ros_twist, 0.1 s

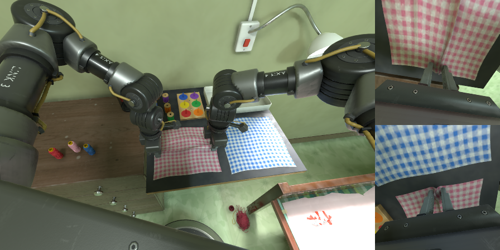R 469 -7 13, 0 0 -100, -94 -34 0, 18. L 393 200 13, 0 0 -100, -94 -34 0, 23. Base. Camera 121 17 564, 61 14 -78, 23 -97 0

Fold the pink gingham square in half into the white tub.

right_twist: {linear: {x: 0.001, y: 0.000, z: 0.010}, angular: {x: 0.00, y: 0.00, z: 0.00}}
right_gripper: {position: 0.009}
left_twist: {linear: {x: -0.001, y: -0.001, z: 0.010}, angular: {x: 0.00, y: 0.00, z: 0.00}}
left_gripper: {position: 0.013}
cmd_vel: {linear: {x: 0.000, y: 0.000}, angular: {z: 0.00}}
